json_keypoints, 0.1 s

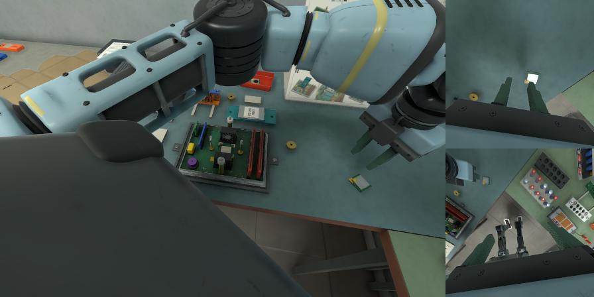R 387 -192 316, 0 0 -100, 0 -100 0, 110. L 573 -23 63, 0 1 -100, -42 -91 -1, 33. Base. Head 43 54. Camera 198 50 399, 43 40 -81, 69 -73 0
{"right": {"points": [387.5, -191.6, 436.0, 387.3, -126.7, 316.0, 387.3, -256.7, 316.1]}, "left": {"points": [573.3, -24.5, 182.9, 562.2, -47.5, 62.6, 584.5, 0.9, 63.1]}, "base": [0.0, 0.0, 0.000], "head": [0.755, 0.941]}

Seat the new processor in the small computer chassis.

{"right": {"points": [387.3, -191.8, 436.1, 387.2, -126.7, 316.1, 387.2, -256.7, 316.1]}, "left": {"points": [571.0, -55.6, 167.9, 560.9, -79.0, 47.6, 581.1, -29.7, 48.1]}, "base": [0.1, -0.1, 0.000]}
